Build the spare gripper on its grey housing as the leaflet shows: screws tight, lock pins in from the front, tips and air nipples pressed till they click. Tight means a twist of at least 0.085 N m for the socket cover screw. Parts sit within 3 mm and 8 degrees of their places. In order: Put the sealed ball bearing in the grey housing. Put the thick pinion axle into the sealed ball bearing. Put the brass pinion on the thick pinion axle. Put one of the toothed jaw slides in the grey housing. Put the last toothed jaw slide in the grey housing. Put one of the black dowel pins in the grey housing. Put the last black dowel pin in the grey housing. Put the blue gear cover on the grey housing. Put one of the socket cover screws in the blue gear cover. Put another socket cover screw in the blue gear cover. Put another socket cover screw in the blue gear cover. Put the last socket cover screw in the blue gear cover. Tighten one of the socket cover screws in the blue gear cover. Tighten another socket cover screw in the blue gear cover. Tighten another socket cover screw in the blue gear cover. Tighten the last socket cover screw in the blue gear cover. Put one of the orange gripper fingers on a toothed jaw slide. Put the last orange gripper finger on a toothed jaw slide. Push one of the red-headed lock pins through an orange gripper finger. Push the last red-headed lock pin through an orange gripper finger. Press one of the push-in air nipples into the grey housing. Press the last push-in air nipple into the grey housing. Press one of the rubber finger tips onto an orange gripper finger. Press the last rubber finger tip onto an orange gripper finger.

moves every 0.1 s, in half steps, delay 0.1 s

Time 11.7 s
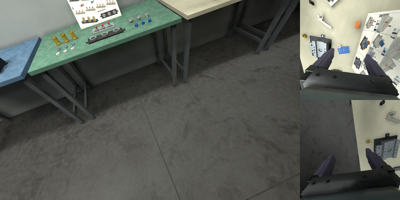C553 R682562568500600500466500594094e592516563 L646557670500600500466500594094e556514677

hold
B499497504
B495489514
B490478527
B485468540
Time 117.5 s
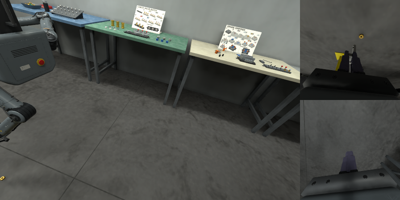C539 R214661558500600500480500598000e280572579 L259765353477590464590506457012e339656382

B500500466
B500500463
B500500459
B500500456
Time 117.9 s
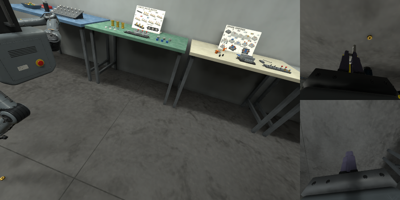C539 R227661568500600500491500600000e294572582 L249765359473590467585506448012e333656380

B500500453
B500500449
B500500446
B500500444
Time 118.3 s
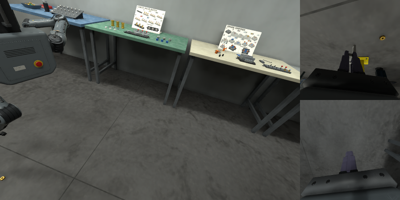C539 R246661579500600500506500600000e314572583 L237765369469590471576506436012e323656377

B500500441
B500500438
B500500435
B500500433
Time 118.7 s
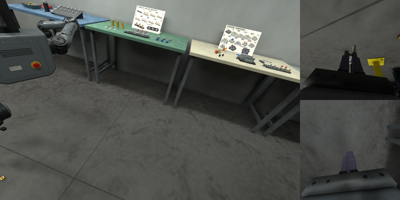C539 R271661589500600500524500597000e338572580 L224765385464590477563506423012e310656377

B500500430
B500500428
B500500426
B500500425
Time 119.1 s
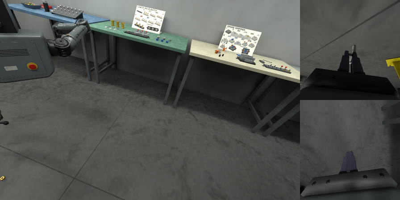C539 R303661595500600500545500589000e366572572 L213765405460590486545506411012e295656379

B500500423
B500500421
B500500419
B500500418
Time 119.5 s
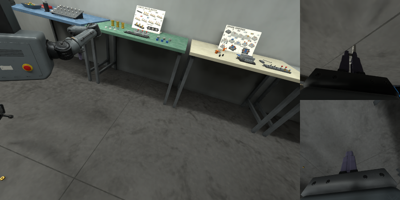C539 R338661592500600500565500576000e394572555 L206765430457590495522506403012e280656384

B500500417
B500500416
B500500415
B500500414
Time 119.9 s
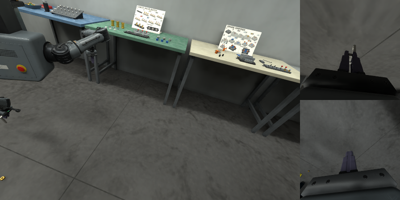C539 R375661581500600500582500557000e419572531 L205765457458590506497506400012e265656394

B500500413
B500500413
B500500414
B500500414
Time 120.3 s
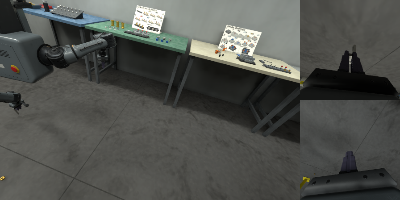C539 R408661559500600500594500533000e437572500 L211765485461590517471506405012e253656409

B500500413
B500500413
B500500414
B500500414
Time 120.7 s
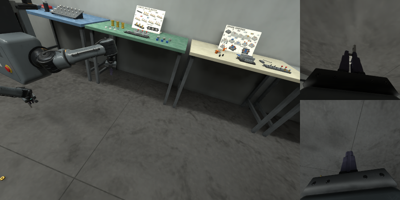C539 R434661530500600500600500507000e447572465 L225765510467590527447506416012e245656425

B500500415
B500500417
B500500417
B500500419
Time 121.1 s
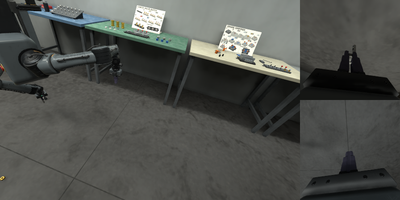C539 R452661496500600500598500482000e447572429 L244765530475590535427506432012e242656443

B500500420
B500500422
B500500423
B500500425
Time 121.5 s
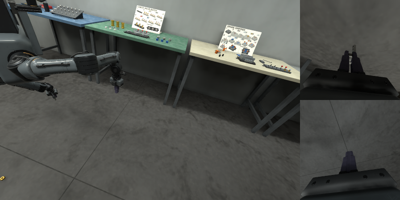C539 R459661460500600500591500458000e438572397 L267765544484590540412506452012e243656461

B500500427
B500500429
B500500431
B500500434
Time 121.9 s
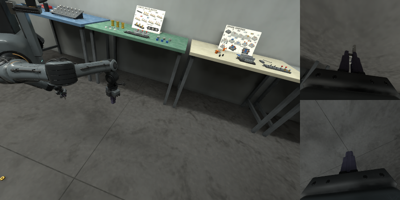C539 R459661427500600500579500439000e424572369 L289765552493590542404506473012e248656476

B500500437
B500500439
B500500442
B500500445
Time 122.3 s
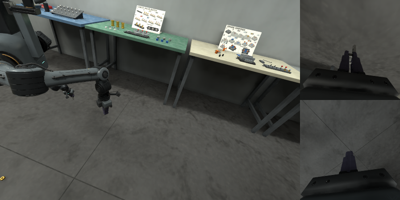C539 R452661399500600500566500425000e406572349 L310765554502590543401506492012e255656488

B500500448
B500500451
B500500454
B500500457
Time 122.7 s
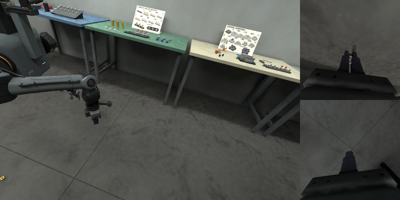C539 R443661378500600500554500416000e389572335 L327765553508590542400506507012e262656496

B500500461
B500500464
B500500467
B500500471
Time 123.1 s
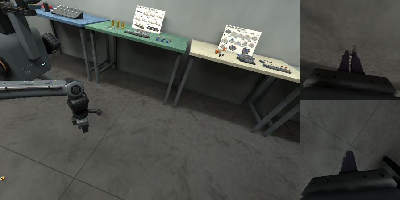C539 R434661363500600500543500410000e375572326 L339765550513590541402506519012e269656502

B500500475
B500500479
B500500482
B500500485
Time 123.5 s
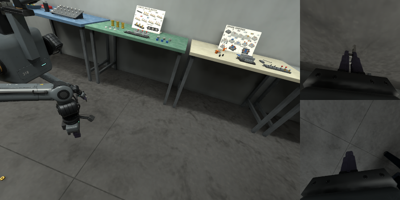C539 R427661354500600500536500407000e365572322 L347765548516590540404506526012e273656505

B500500489
B500500493
hold
hold
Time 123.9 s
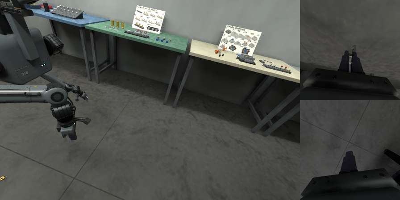C539 R424661350500600500534500406000e361572320 L350765547517590539405506529012e275656507

hold
R501516502503500500539
R502536506504502499500
R500560507506504501500
R500580510508506501500
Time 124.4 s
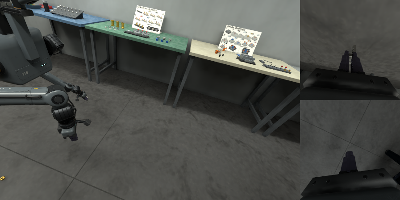C539 R425665351500600502533502406000e361574319 L350765547517590539405506529012e275656507

R497602512511508502500
R492616513511508502500
R485622511510510500500
R480622510510512500500e503562498
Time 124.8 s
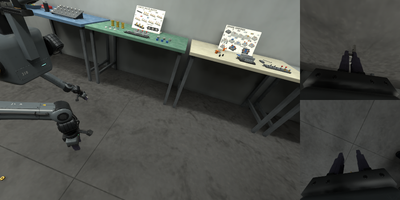C539 R424686353498600509528509404039e364586319 L350765547517590539405506529012e275656507

R472622508510512500500e499562498
R464620509510512500500e493566498
R458618506507514500500
R452618505506514501500
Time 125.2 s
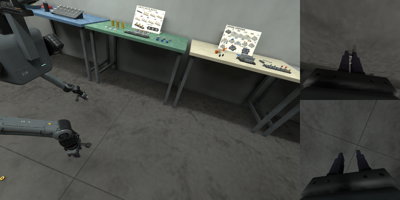C539 R418713356499599517519516403039e364600319 L350765547517590539405506529012e275656507

R445614503506514501500
R440610502504514499500
R433606500503514500500
R427602499501514502500
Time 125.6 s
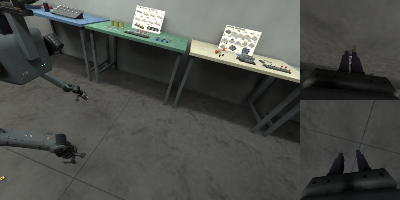C539 R407738356500598520509520402039e360616319 L350765547517590539405506529012e275656507

R423596497500514500500
R418594496500514500500e471552504
R412590495500512500500
R408584496498512501500
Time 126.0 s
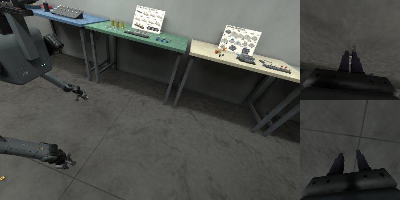C539 R390760356501598521498521402039e354628320 L350765547517590539405506529012e275656507

R401578491497514502500
R398572490497512500500
R393568489497512500500e437548502
R390562489496512501500
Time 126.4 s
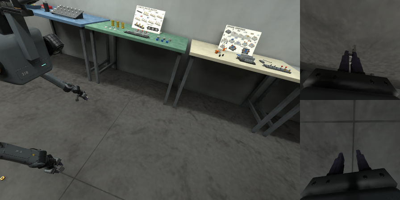C539 R368778354501598519489519403039e345639322 L350765547517590539405506529012e275656507

R387556488494510502500
R387548488494510502500
R385542488494510502500
R383538486493510500500
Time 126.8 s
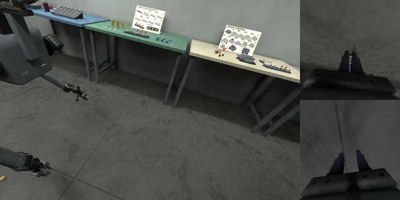C539 R343790351501599515480515403039e333648323 L350765547517590539405506529012e275656507

R378530485493510500500
R375524485494510502500
R375518482494508502500
R378512485493506500500e448516511
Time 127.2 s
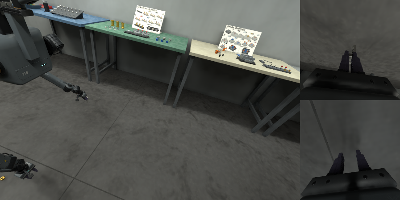C539 R317797348501599510473510404039e320654325 L350765547517590539405506529012e275656507

R378504485491506502500e450512509
R379498487491506502500e447510509
R389492484493506500500e447506509
R402490488496506501500e443500507
